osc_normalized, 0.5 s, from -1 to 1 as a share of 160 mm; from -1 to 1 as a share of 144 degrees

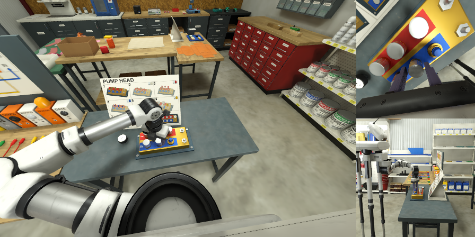R 555 51 81, 0 0 -100, -45 -89 -1, 43. Base. Head -7 50. Camera 247 -10 606, 64 -8 -76, -12 -99 0

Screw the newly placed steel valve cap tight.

[-0.003, -0.004, 0.000, -0.002, 0.002, 0.272, 0.19, 0.000, 0.000, 0.000, 0.000, 0.000]
